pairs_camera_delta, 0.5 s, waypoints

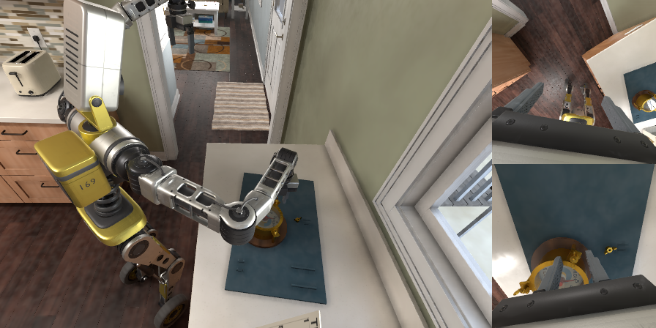R 116 134 955, -6 72 69, 100 2 6, 44. L -259 -476 1026, -6 72 69, 74 49 -45, 110. Base. Camera 846, 6 -72 -69

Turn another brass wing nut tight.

R: rotation rx=+3.8 ry=-46.1 rz=-44.3 | L: position x=+0 y=+0 z=+0
